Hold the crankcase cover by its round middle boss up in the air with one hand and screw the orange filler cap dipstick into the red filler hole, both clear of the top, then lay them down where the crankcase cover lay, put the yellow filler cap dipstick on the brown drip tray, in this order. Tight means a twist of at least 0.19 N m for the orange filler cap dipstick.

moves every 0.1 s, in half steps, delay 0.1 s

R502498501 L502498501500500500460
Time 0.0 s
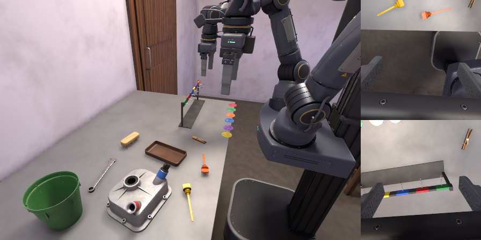C531 R529569467500600500463500407110e602497492 L531549368500600500536500593110e609493361

L501506502500494500460
L499520504500484500460
L496544509500466500500
L494566514500450500460
L492582517500438500460
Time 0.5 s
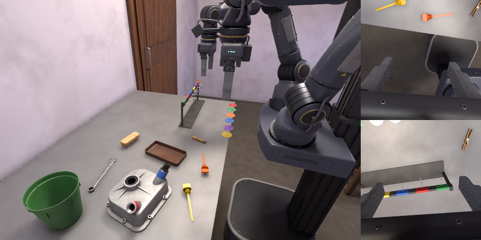C531 R529569467500600500463500407110e602497492 L530558370500600500514500599066e607493361

L490588515500434500469
L490588515499432502500
L490588517499432502500
L491588519501432502500
L488586518500434500500
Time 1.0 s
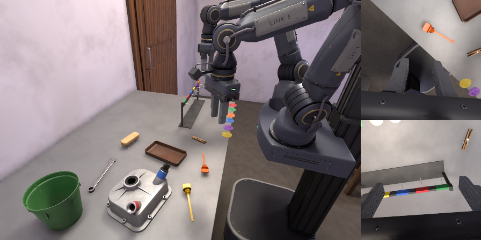C531 R529569467500600500463500407110e602497492 L526583375500600500452500588035e597493362

L488588516500432500500
L488588518501432502500
L490586515501434502500
L490588517501432502500
L490586515498434501500
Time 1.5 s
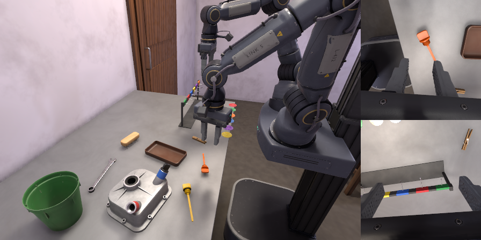C531 R529569467500600500463500407110e602497492 L523608379500600500410500543035e578496363

L490580515498438501500
L494566514501448502500
L496542509501466502500
L499520504501482502500
hold
